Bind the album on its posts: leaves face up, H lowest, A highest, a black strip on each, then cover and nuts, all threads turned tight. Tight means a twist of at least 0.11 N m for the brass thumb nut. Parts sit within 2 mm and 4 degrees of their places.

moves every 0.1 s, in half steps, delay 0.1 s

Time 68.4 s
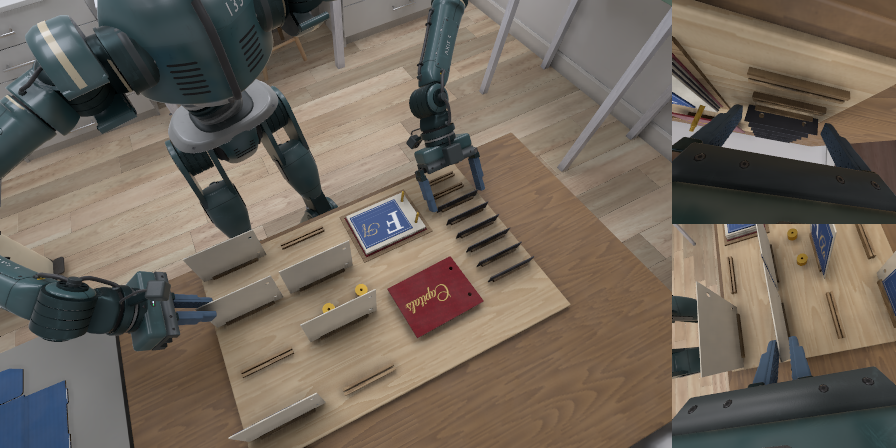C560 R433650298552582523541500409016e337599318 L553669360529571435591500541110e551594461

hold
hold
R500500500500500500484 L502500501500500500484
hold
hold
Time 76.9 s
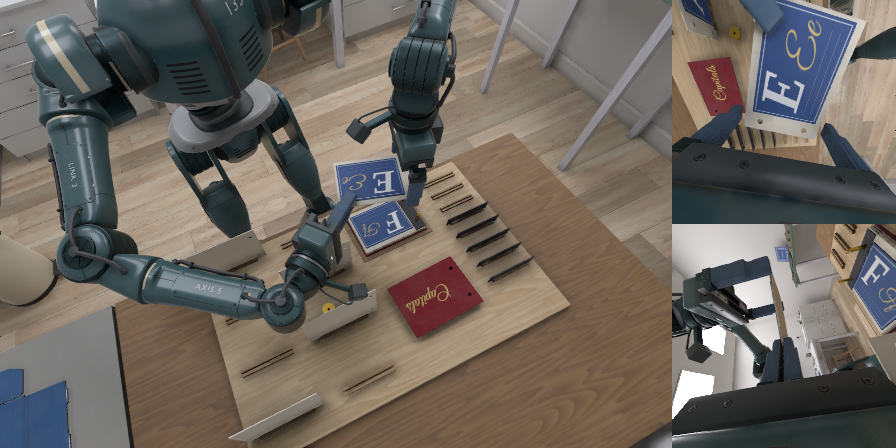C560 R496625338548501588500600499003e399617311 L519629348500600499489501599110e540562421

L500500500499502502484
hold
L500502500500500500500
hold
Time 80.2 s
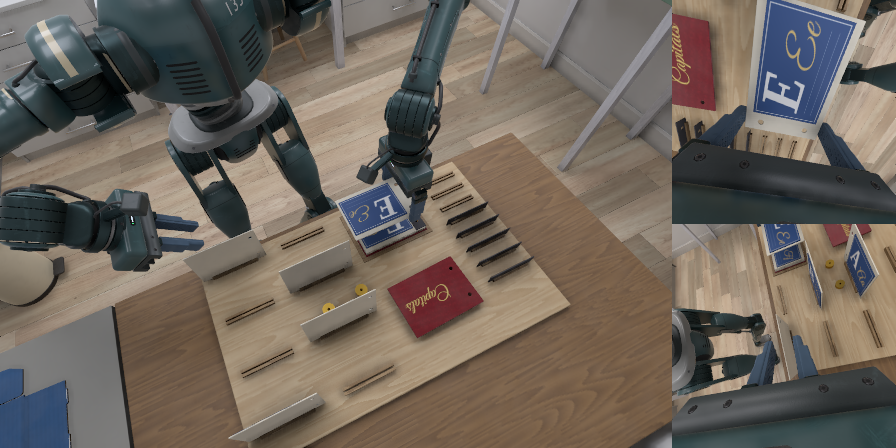C560 R426628322554581523540500408026e322592331 L519654352501600500461500592100e542570418

R451566498491498499500 L503528499
R477560499 L501514498
R493544500
R498524499 L500502500
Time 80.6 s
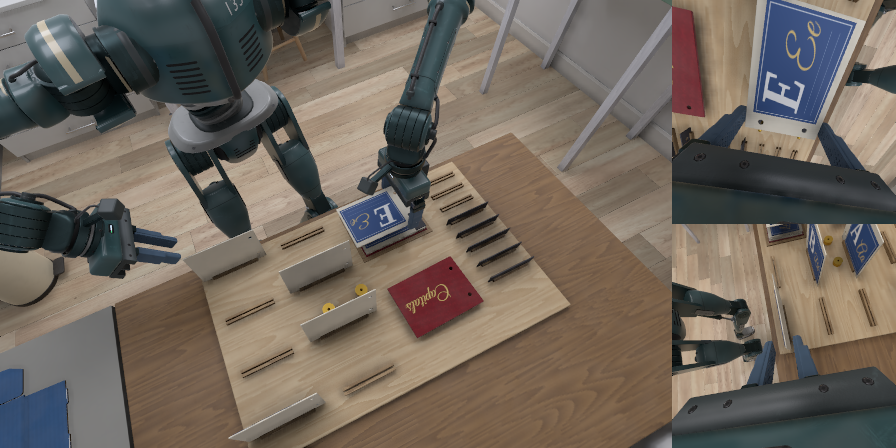C560 R416640321554582518541493409026e317592338 L519659352500600500460500592100e542572417

hold
hold
hold
L508500503
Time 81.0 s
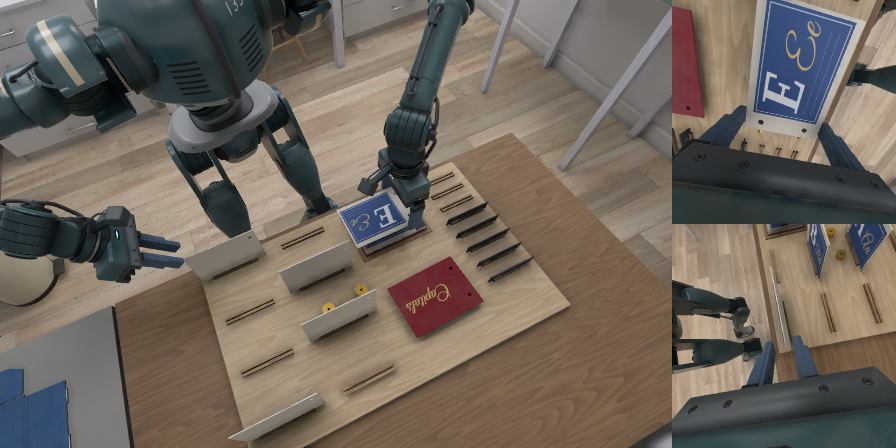C560 R416642321554582519541494409026e317592338 L519659352501600500460500592100e542572417

L514500507
L520500509
L522500510
L515500506
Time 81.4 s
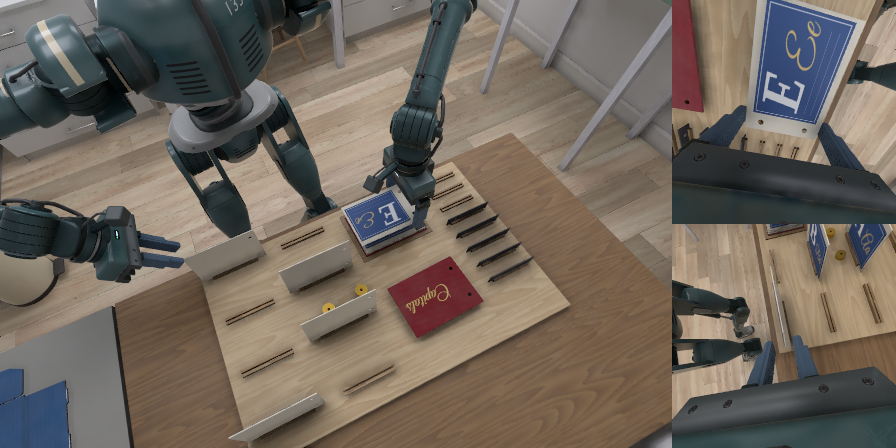C560 R416642321554582519541494409026e317592338 L523659354500600500460500592100e544573420

L508502503
L503506499
L500512500
L500522500
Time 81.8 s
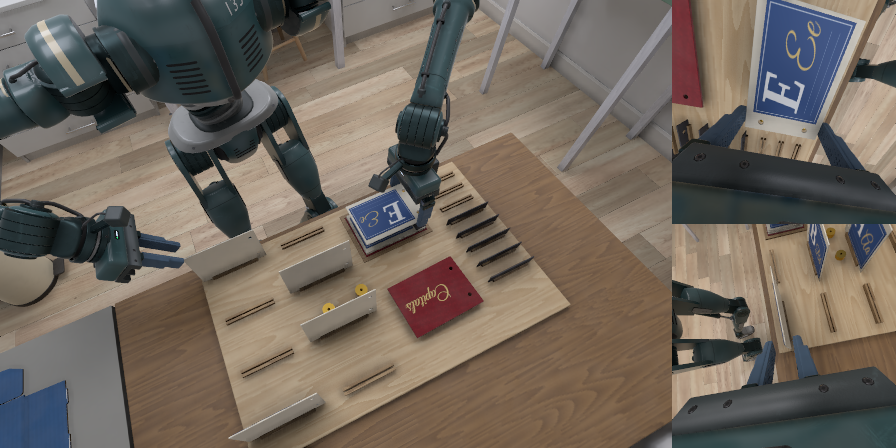C560 R416642321554582519541494409026e317592338 L524660354501600500460500592100e544573420

L500530500e505528496
L500534500e507532497
L500530500
L500516500
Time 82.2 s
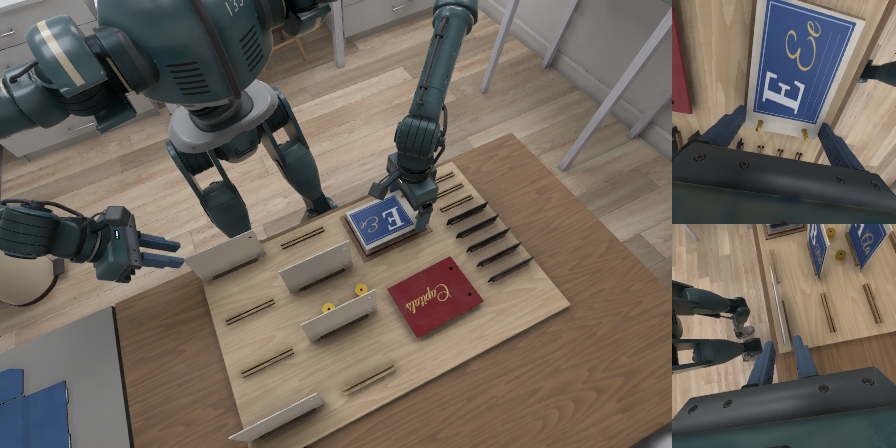C560 R416642321554582519541494409026e317592338 L524667354500600500460500592100e545579419

L500506500
hold
hold
L500500500500500500511
hold
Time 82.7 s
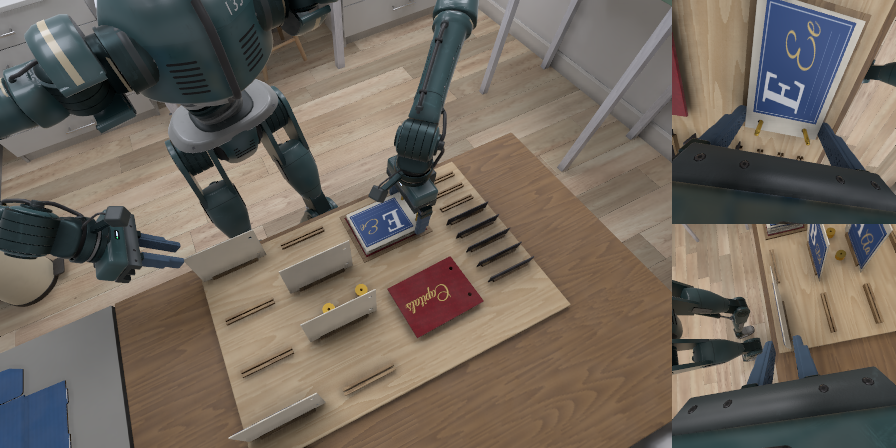C560 R416642321554582519541494409026e317592338 L524668354500600500460500592100e545579419

hold
hold
L500492500
L500480500
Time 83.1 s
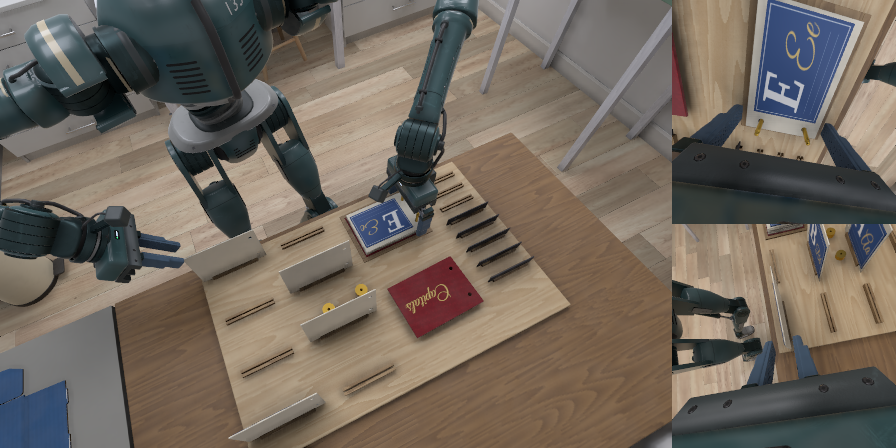C560 R416642321554582519541494409026e317592338 L524668354500600500460500592110e545579419

L504462501498506496500
L514448500497518491500
L530450499494534481500
L546472500490552472500
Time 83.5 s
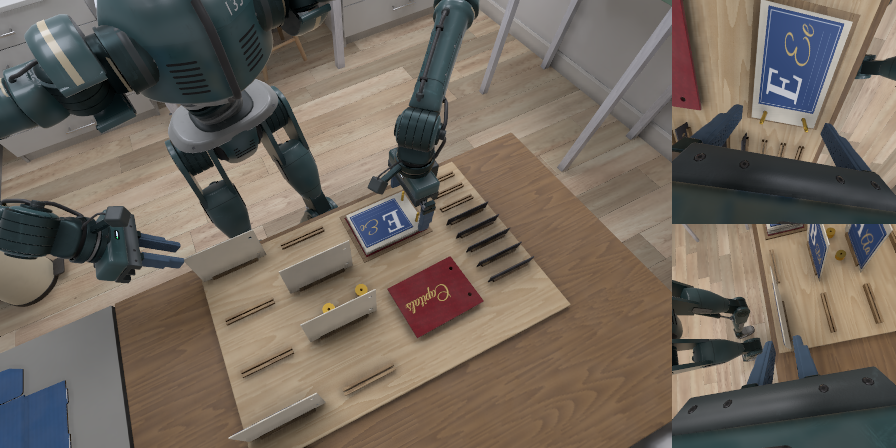C560 R416642321554582519541494409026e317592338 L525661354503600498465503594110e545576421

L557494502488564465500
L562500501486568461500e516510547
L565500501486570461500e521528561
L565500501486570461500e520530567
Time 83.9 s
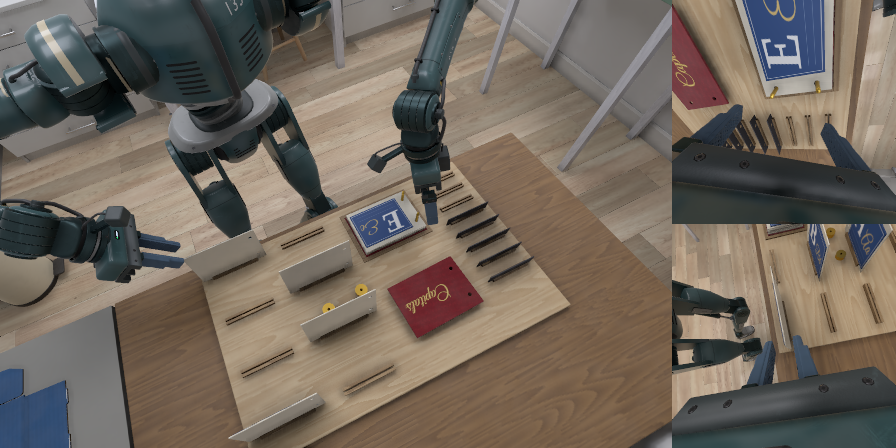C560 R416642321554582519541494409026e317592338 L536657354523596484509514599110e547574429

L563500500486570461500e518538576
L560498500484570460500e513540580
L553502500486570461500e509544582
L540506501486568461500e504540575
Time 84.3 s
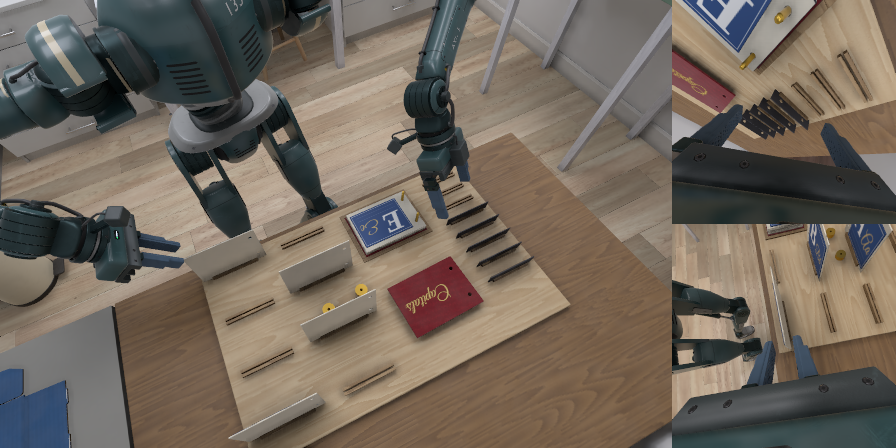C560 R416642321554582519541494409026e317592338 L551657354534583456565513575110e551584448

L526514501488558465500
L512524501491544474500
L503528499494528484500
L500520500
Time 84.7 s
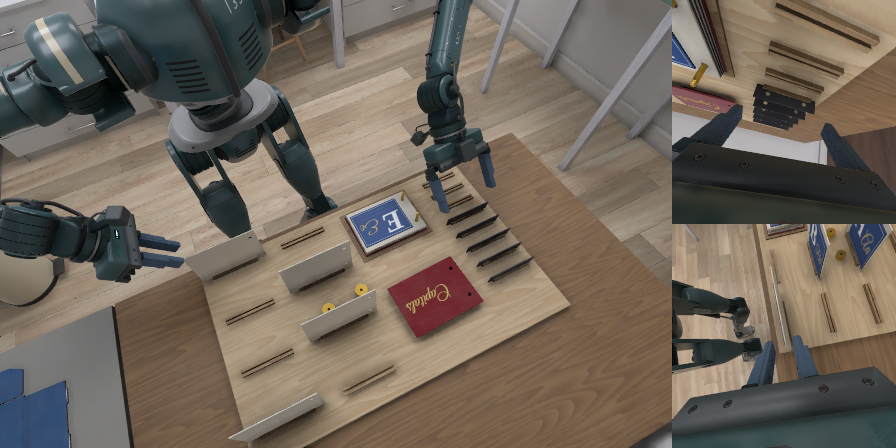C560 R416642321554582519541494409026e317591338 L555660355531572438589502546110e551588456

L500510500
L500504500500500500500
hold
L500500500
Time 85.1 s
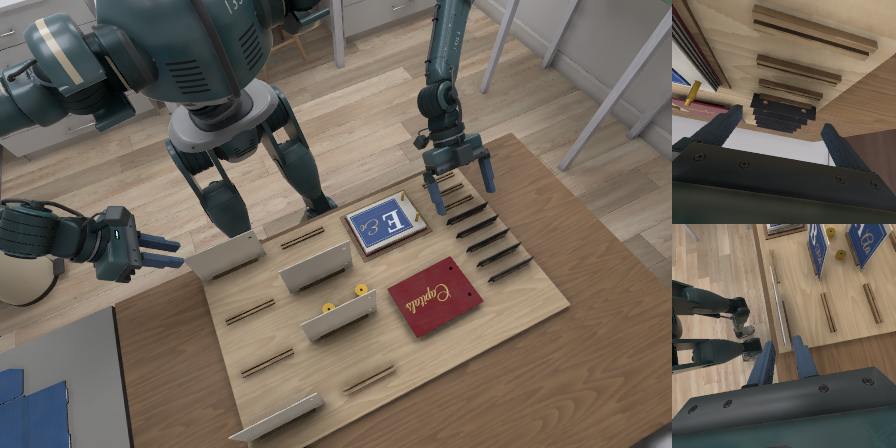C560 R416642321554582519541494409026e317591338 L555663355529571435591500541110e551590457

hold
R502502501 L501502498
R504506501 L502506497
R512516501503500502500 L502516494
R519530501506500502500 L504526491
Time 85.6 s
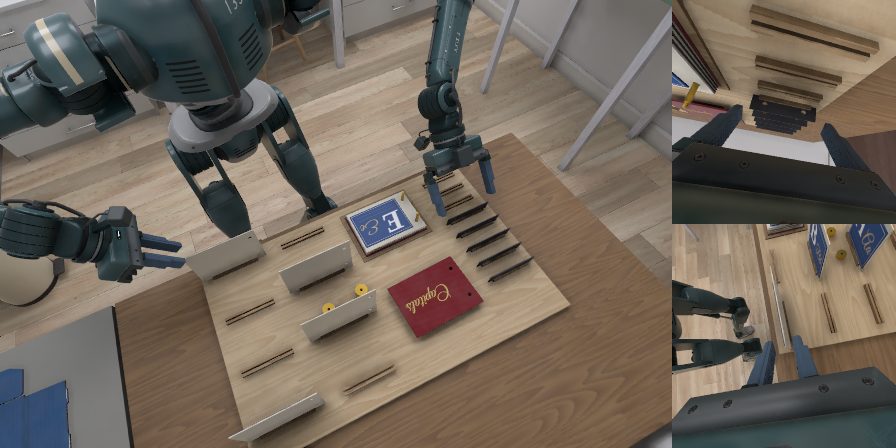C560 R417643322554582519541494409026e317591337 L556664354529571436591500541110e551590456

R525538503508502503490 L505530489
R525536503506502502500 L504520491
R519526501503500502500 L502510497
R509514501
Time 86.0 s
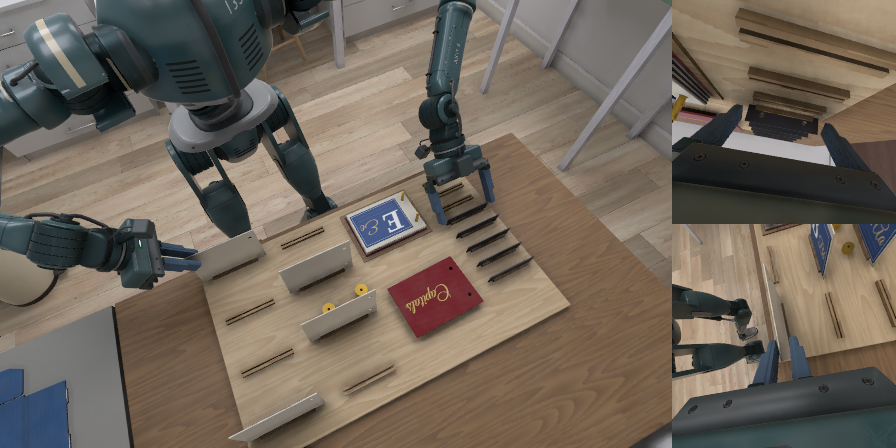C560 R422650322553582522540499409016e321594332 L556669352529571436591500541110e552593453

hold
R500500500
R500500500
R500500500500500500484 L498500499500500500484
hold
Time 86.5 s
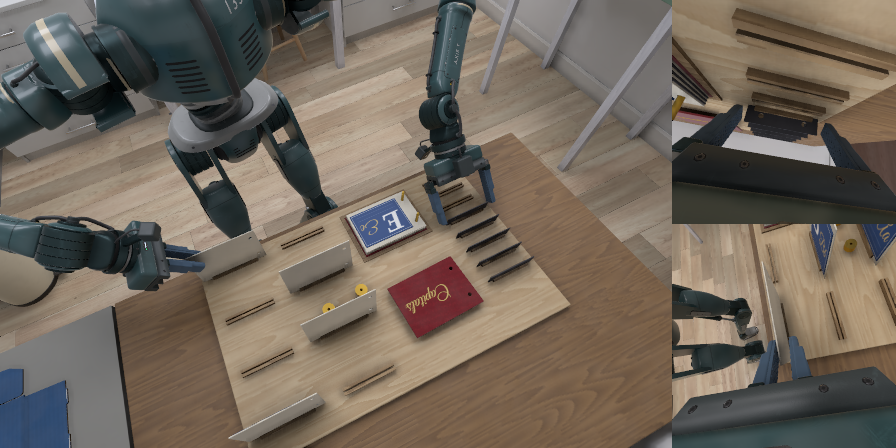C560 R423651322552582523541499409016e323594330 L556669352529571435591500541110e552593453

hold
hold
hold
L500500500500500500494
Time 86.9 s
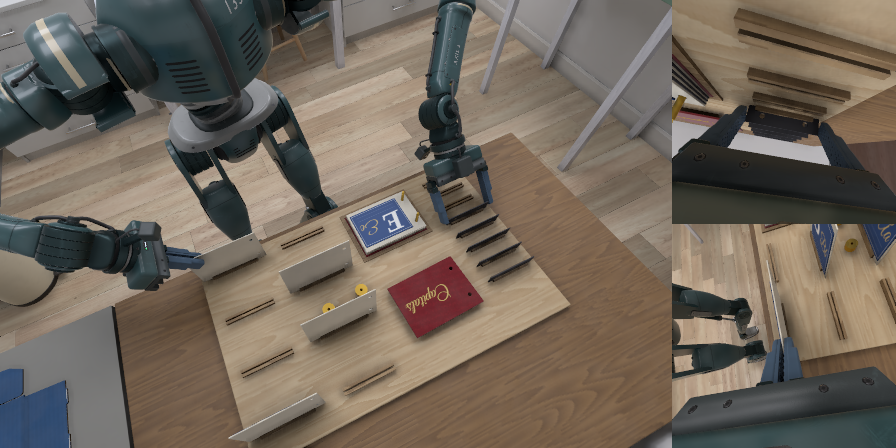C560 R422651322552582523541500409003e323594330 L556669352529571435591500541100e552593453

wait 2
R501488498 L500490500
R501470498 L500474500
R501436498 L500450500
R500410500501502498500 L499436502502498501500
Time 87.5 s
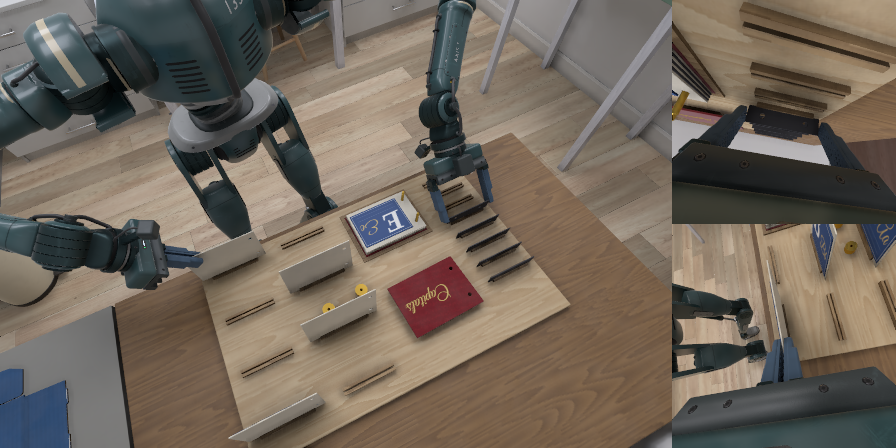C560 R423648322552582523541500409003e323594330 L556667352529571435591500541100e552592453

R500396500506502502500 L496446502505490513500
R502402501515502503500 L492470502509480526500
R513430502535504509500 L482490502515470542500
R530462506556508514500 L471498504520462552500
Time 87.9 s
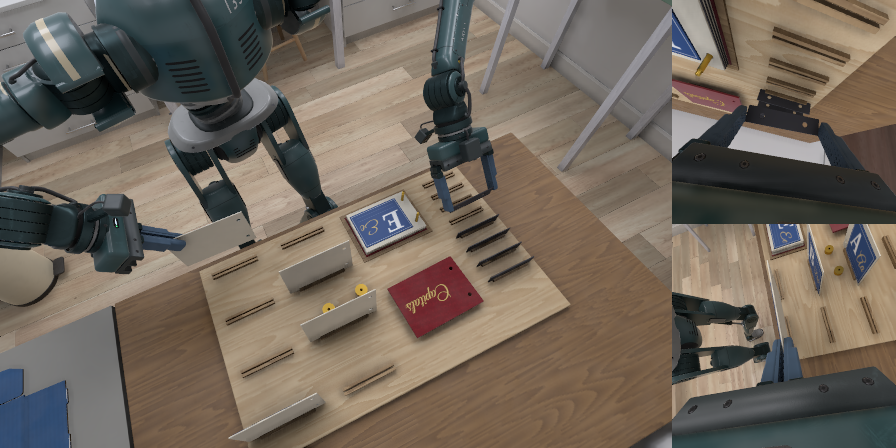C560 R422628322552582526539504408003e323592330 L556656353527575440588506548100e551586455

R561486513570510519500e581508432 L465500505523456559500e500488478
R589500519576512520500 L464500507523454562500e500496468
R610504524575514522500 L464500507524454565500
R620506527576514520500 L462502506524454565500
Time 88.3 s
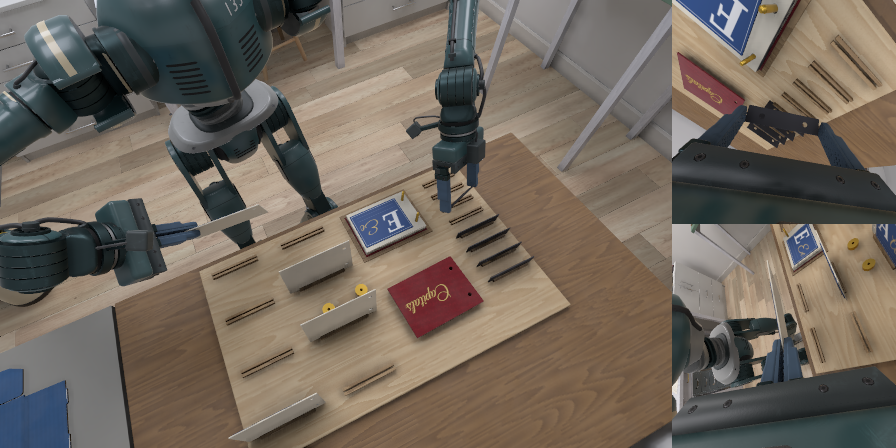C560 R434623324545568558531549419003e339594316 L549656354509590458562527574100e551584449

R622506528576514520500 L461502507523454562500
R623506529577514522500 L463502508523454562500
R623506529576514520500 L463500508523454562500
R623506526572514518500 L464500507523454562500
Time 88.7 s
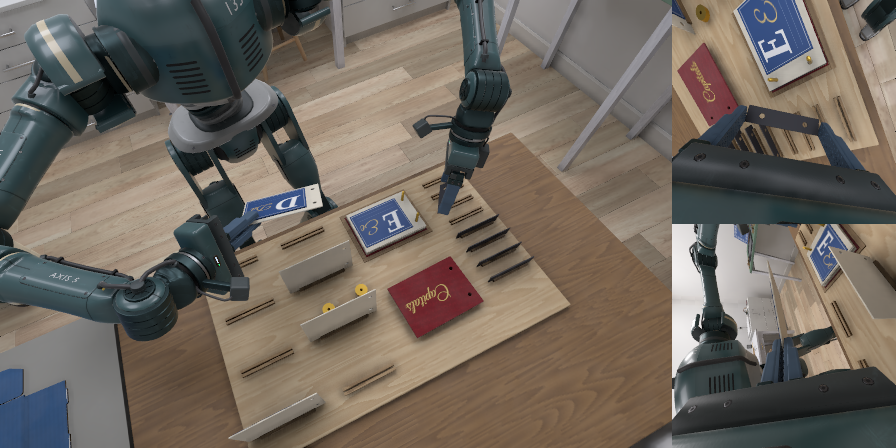C560 R462624331543530585511592462003e370606306 L540656355474593473514531594100e551587443

R623504526557512515500 L462500506523454562500
R620504527539508510500 L464502507521454561500e501524498
R604504525518506505500 L469508506519460554500e502524504
R584504519506504502500 L477512506515468542500e500524507
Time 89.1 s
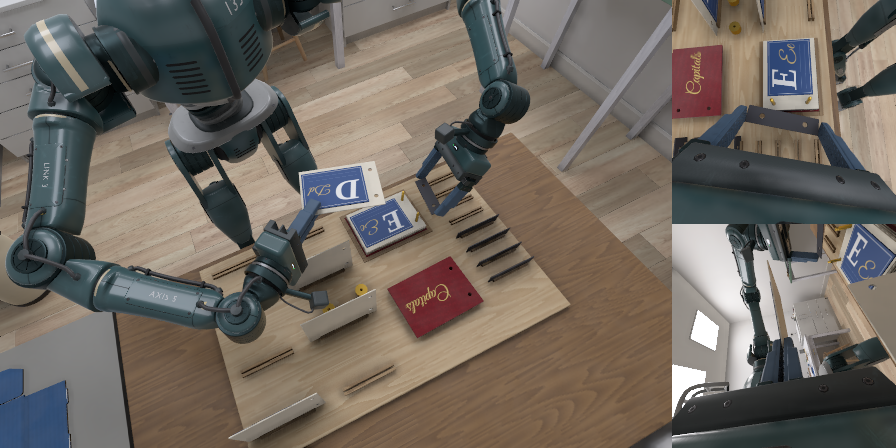C560 R484625335547503588501600497003e387614308 L534656356448582475476514596100e552591443

R551502511 L483510503509482526500e501514503
R524500504 L493504500502492511500e499506504
L497502501501498503500
hold
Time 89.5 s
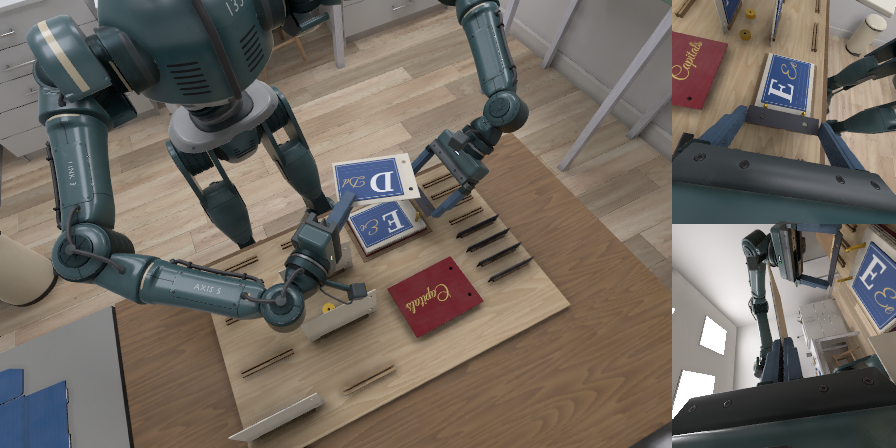C560 R496625338548500588500600500003e398615310 L530658357436571471460501591100e552594443

L500500500
hold
hold
L492500497
L486500493
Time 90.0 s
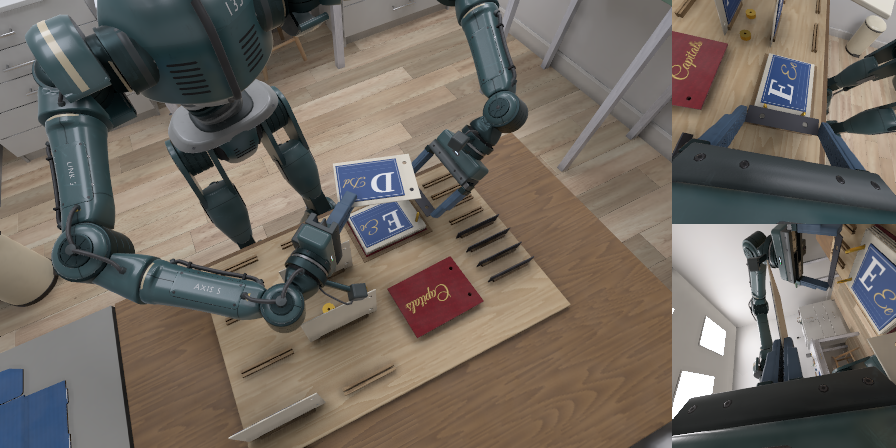C560 R496625338548501588500600499003e398615310 L530658357436571471459500591100e552594443

L480500491
L480502491
L486502495
L494502498
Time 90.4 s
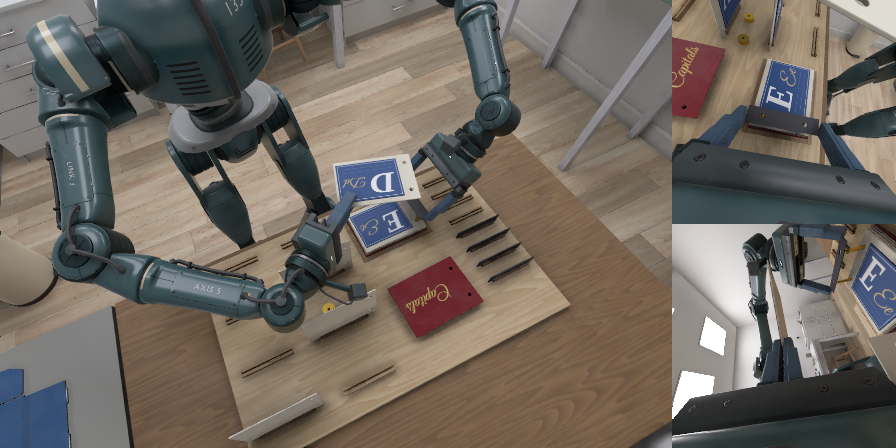C560 R496625338548501588500600499003e398615310 L526658355436571471459500591100e552594442

L500506500
L500514500
L500524500
L500532500
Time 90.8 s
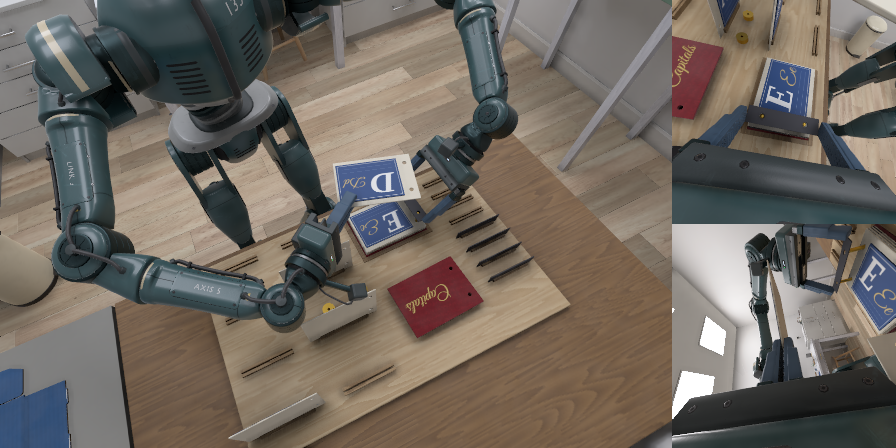C560 R496625338548501588500600499003e398615310 L526660355436571471459500591100e551595442

L500530500
L501520498
L500510500
hold
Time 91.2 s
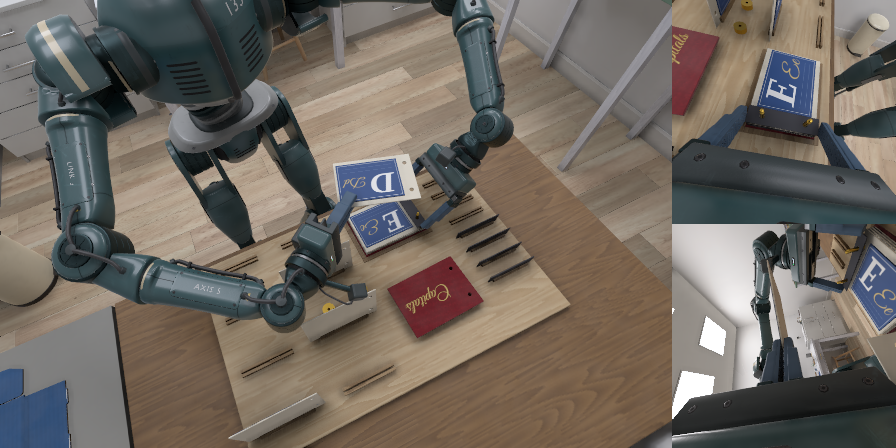C560 R496625338548501588500600499003e398615310 L526665355436571471459500591100e551598441

hold
hold
hold
L500500500500500500511
hold
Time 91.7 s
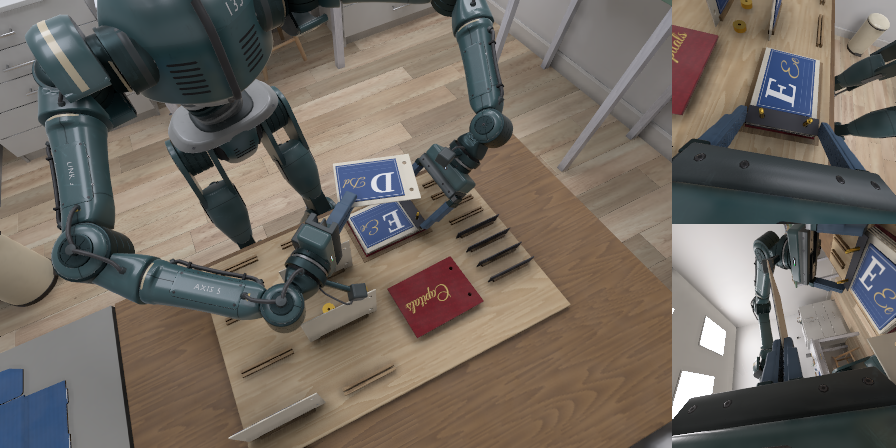C560 R496625338548501588500600499003e398615310 L526666355436571471459500591100e551598441

hold
hold
L500498500
L500492500
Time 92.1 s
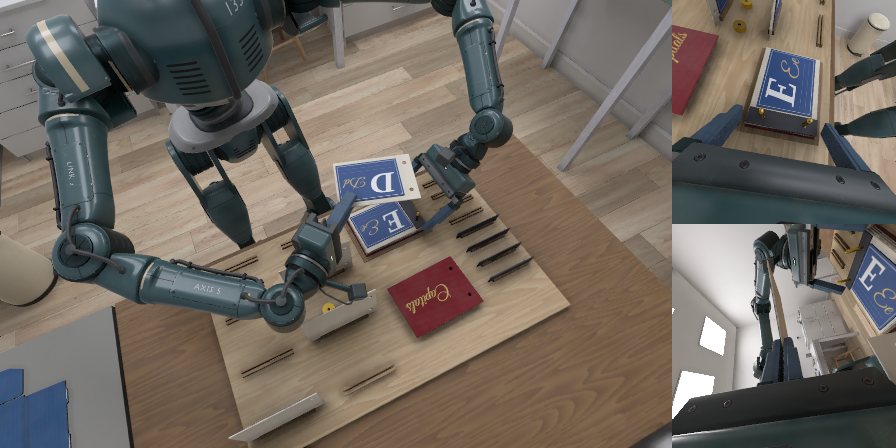C560 R496625338548501588500600499003e398615310 L526666355436571471459500591110e551598441

L500480500
L500454500e502472511
Re501494498 L501426498498500499500
L502406494501502491500
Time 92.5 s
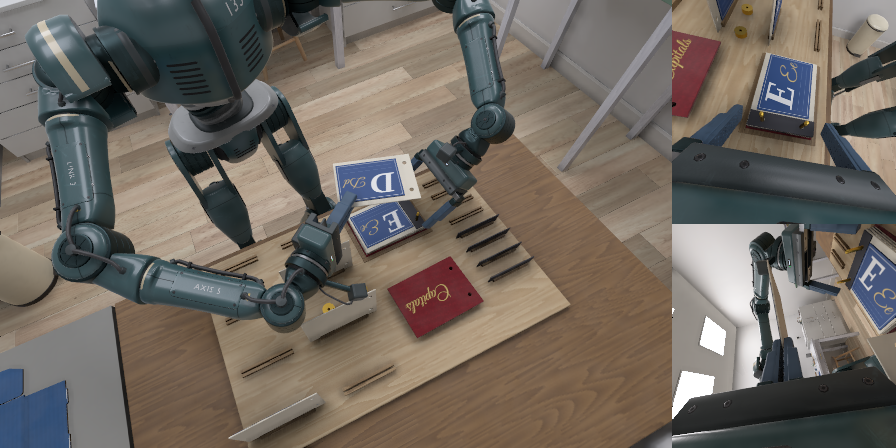C560 R496626338548501588500600499003e398615310 L526659355436571471459501591110e552593442

L502400489505508482500
L503398485512516462500
L505402482517522444500
L505422482520526431500
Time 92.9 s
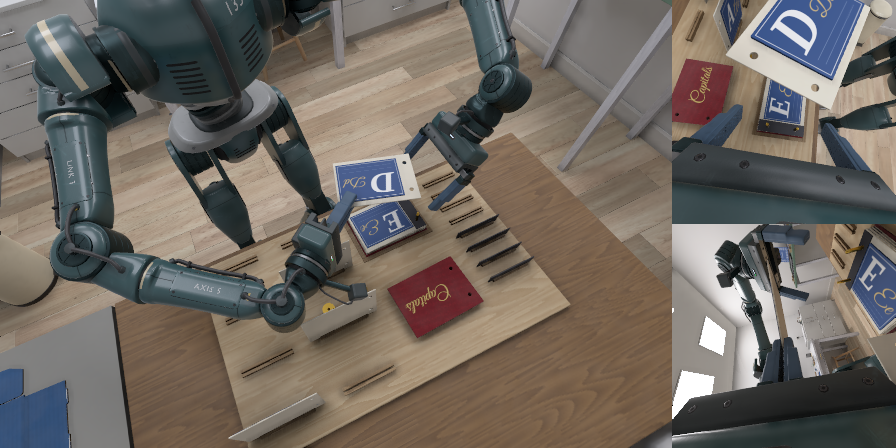C560 R496625338548501588500600499003e398615310 L526641353445580477465503594110e551584440

L505448482520526429500e462412428
L505472486519524438500e461428437
L504488491514518451500e468452451
L502500497508510471500e480474472
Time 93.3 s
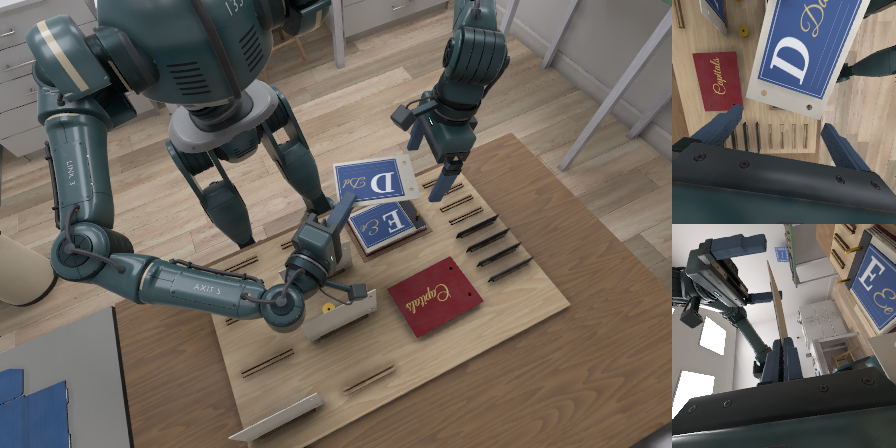C560 R496625338548500588500600499003e398615310 L528628350491600498486501599110e543564425

L500502500503504488500
L500500500
hold
hold
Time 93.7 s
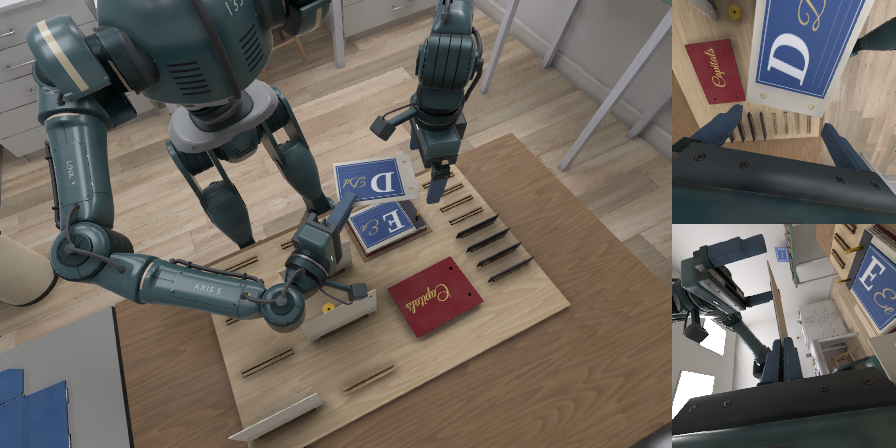C560 R496625338548501588500600499003e398615310 L528628349500600500489500599110e541563423

hold
L494500498
L485502497
L469502496499502502500
L460502494
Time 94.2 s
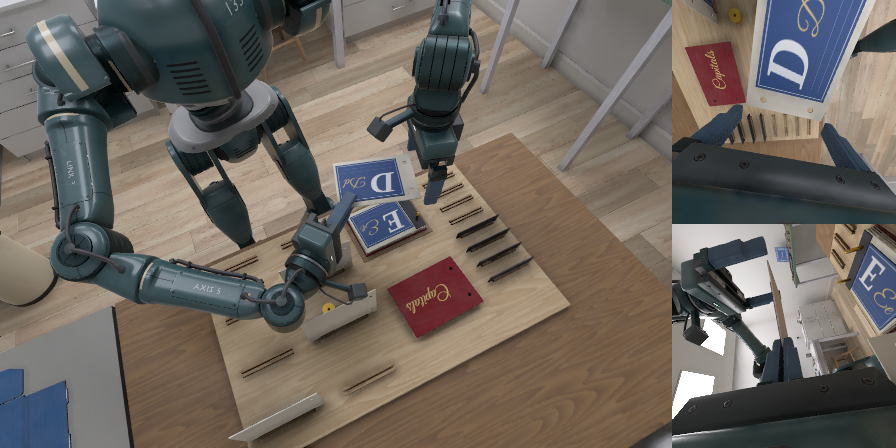C560 R496625338548501588500600499003e398615310 L526629349500600500489500599110e541563423

L462500496499502502500
L472500495
hold
L496502499
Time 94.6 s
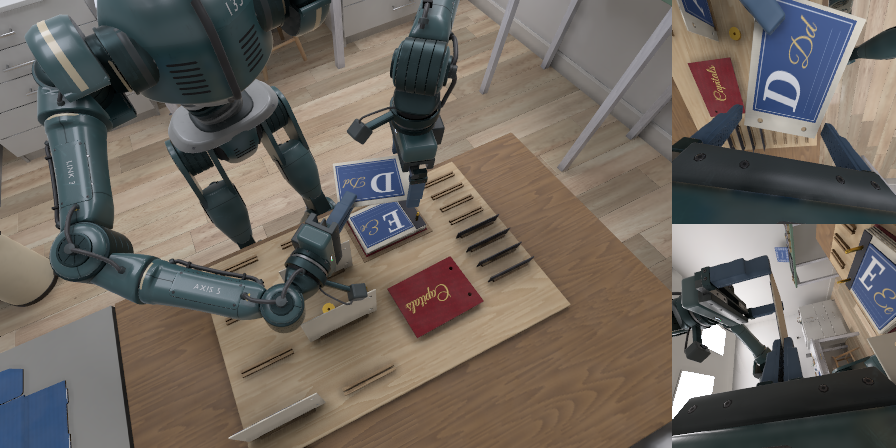C560 R496625338548501588500600499003e398615310 L519629348499600499490501599110e540562421

hold
L500500500500500500484
hold
hold
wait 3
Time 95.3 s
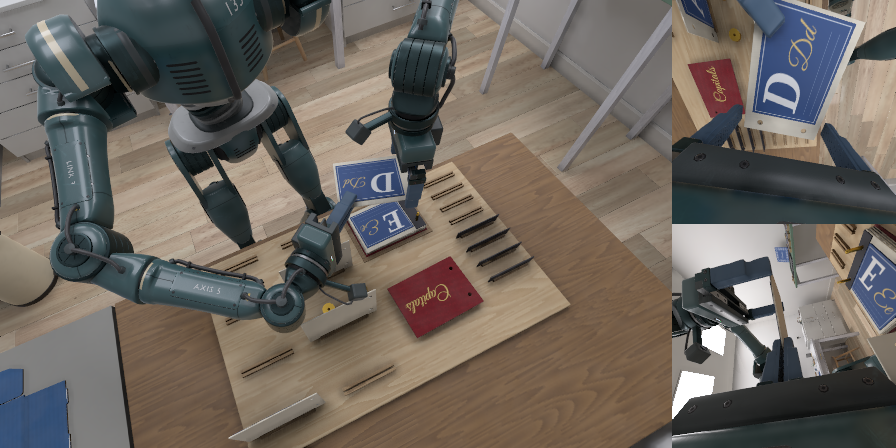C560 R496625338548501588500600499003e398615310 L519629348499600499490501599110e540562420

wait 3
L500500500500500500494
hold
hold
R500500500500500500523
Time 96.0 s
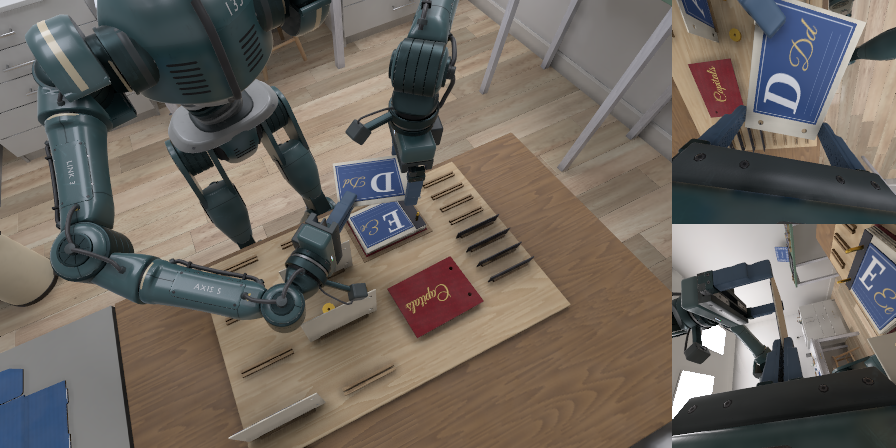C560 R496625338548501588500600499003e399615310 L519629348499600499490501599100e540562420

hold
hold
hold
hold
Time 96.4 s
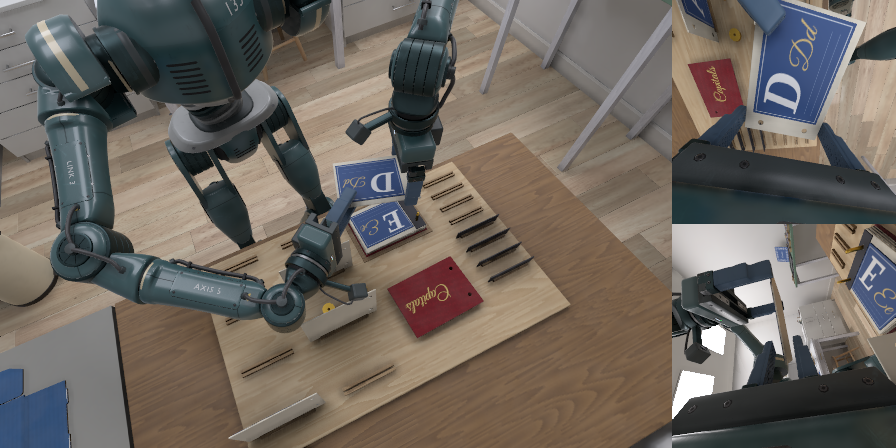C560 R496625338548501588500600499026e399615310 L519629348499600499490501599100e540562420

hold
R496500492
R489500480
R478500461498500499500
R469500440496500499500
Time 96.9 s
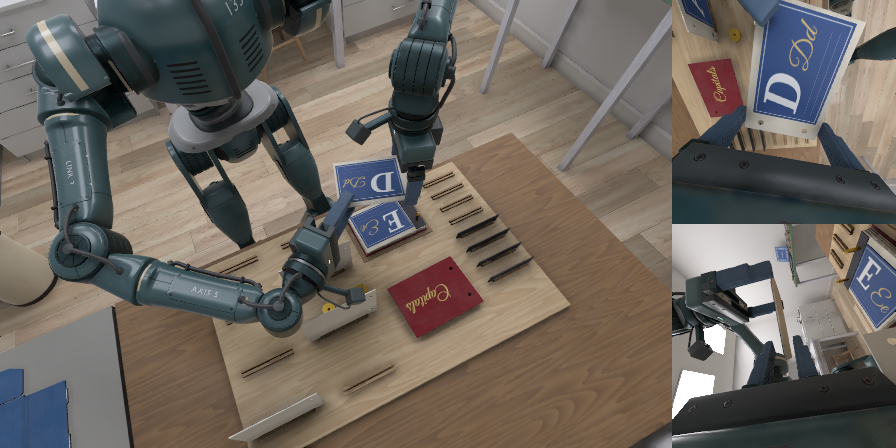C560 R495625336548501588500600499026e398615310 L519629348499600499490501599100e540562420

R460500427482498495500 L499500502500498500500
R457498422459494489500 L501500503500494500500
R452498414439490483500 L501506506500490500500
R447500401424488480500 L502514508500484500500
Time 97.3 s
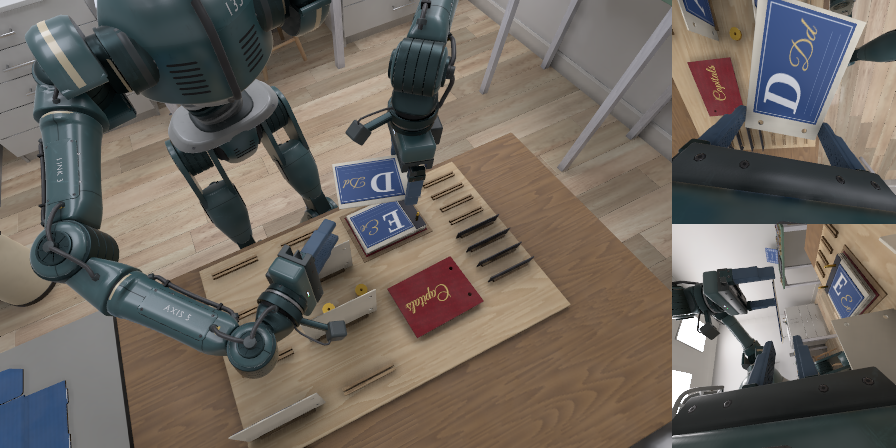C560 R486625320546515587506598480026e396610308 L519629348499600499487501599100e540562421

R443500393415486478500 L500528510501480498500
R440498389411486478500e465426488 L502544511501476498500
R442500390412486476500 L502560511501476498500
R440500389412484476500 L501570513500478500500e505518493
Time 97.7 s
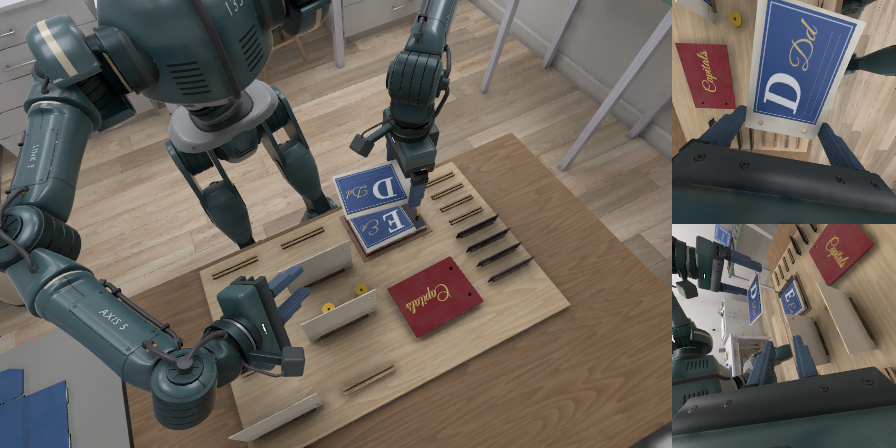C560 R475625298545557569524567429026e391596305 L519636350500600500472500596100e541563421

R440500389414484477500 L500572510500482500500
R441500392418486478500 L500570507500486500500
R441502392432490482500 L499564504500490500500
R442504390453494487500 L502556501
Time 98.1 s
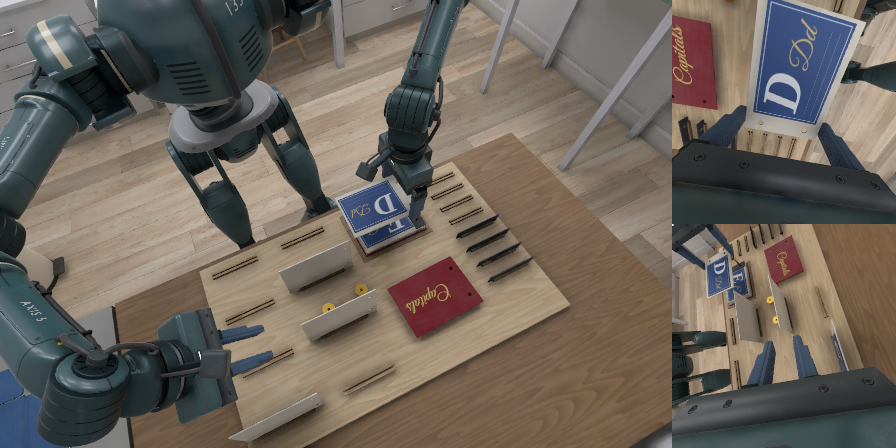C560 R462625275551580531539510408026e378589304 L519651352501600500461500592100e542568420

R444514394476496493500 L501542498
R449532402 L501528498
R460550424497500501500 L500514500
R476564454 L500506500
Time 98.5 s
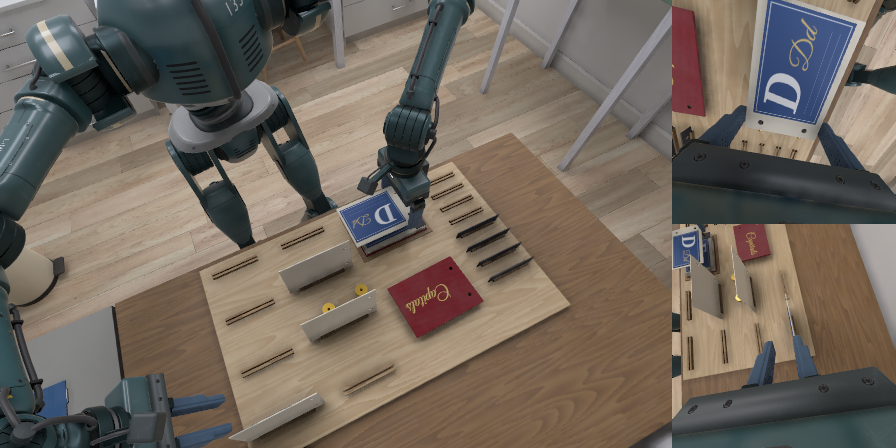C560 R450631252554582519541494409026e379591304 L519659352501600500460500591100e543573417

R488562479500500500500
R497548493
R501528498
hold
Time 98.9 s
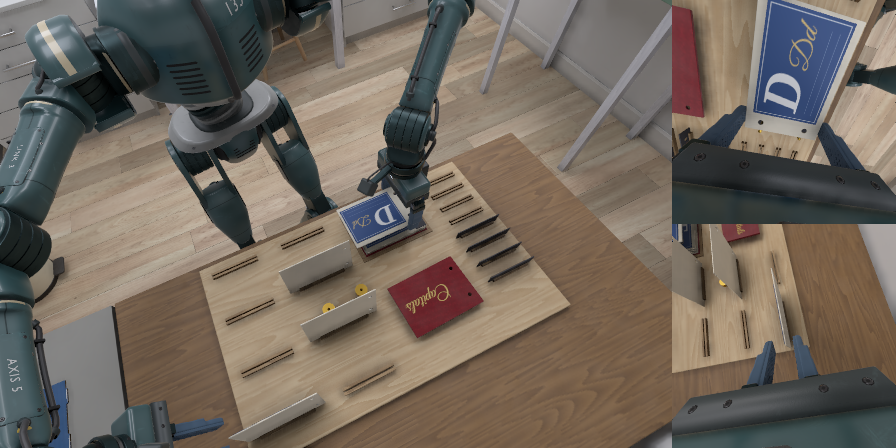C560 R448641249554582519541494409026e382596304 L519659352501600500460500591100e543573417

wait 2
R500500500
L502500501
L508500503
L514500507
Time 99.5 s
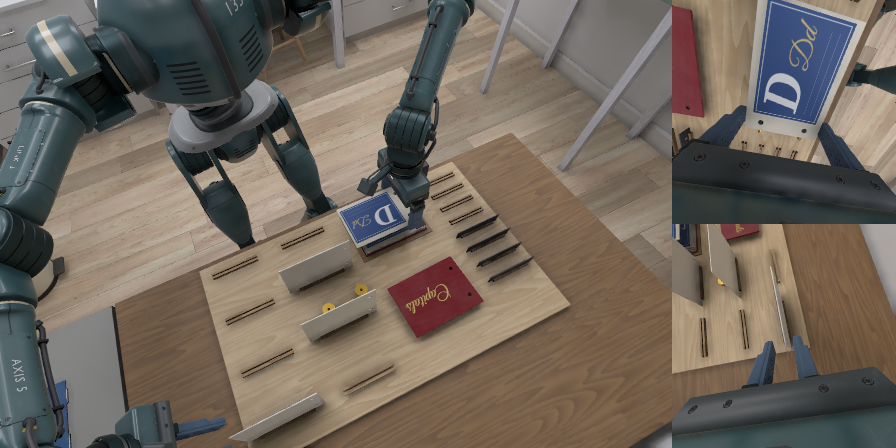C560 R449642249554582519541494409026e382596304 L519659352501600500460500592100e543573417

L520502509
L522502510
L515502506
L508502503
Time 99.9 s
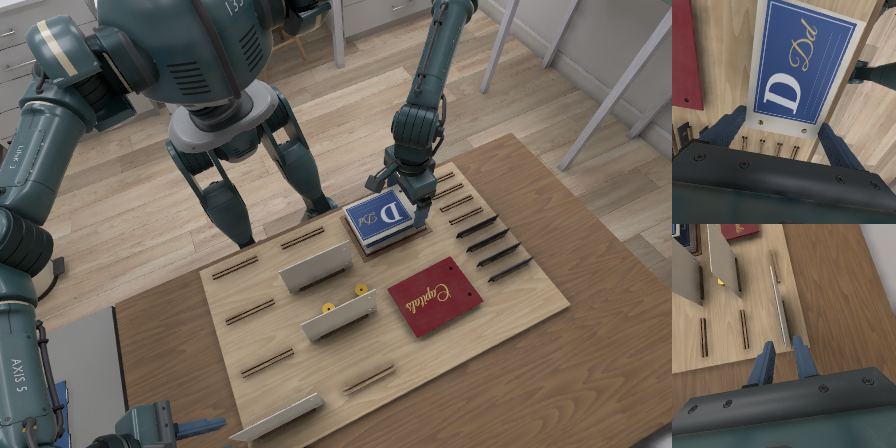C560 R449642250554582519541494409026e382596304 L523659354501600500460500592100e544574420

L502506501e496496492
L500512500e497498493
L498522499
L500530500502500501500
